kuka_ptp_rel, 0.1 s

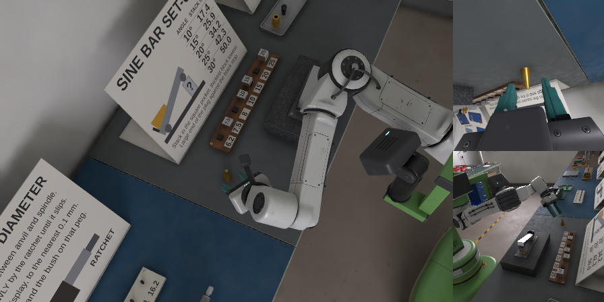R joints -2 113 -97 113 76 -104 -49, 782 341 61, 64 -23 -73, 34 94 0, 43. Torso joints 127. Camera 455 697 1175, 32 -33 -89, -81 -58 -7

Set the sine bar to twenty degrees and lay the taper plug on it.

PTP_REL {A1 0.75, A2 -0.67, A3 -0.74, A4 0.12, A5 -1.17, A6 0.73, A7 -0.29}
GRIP(33.6)
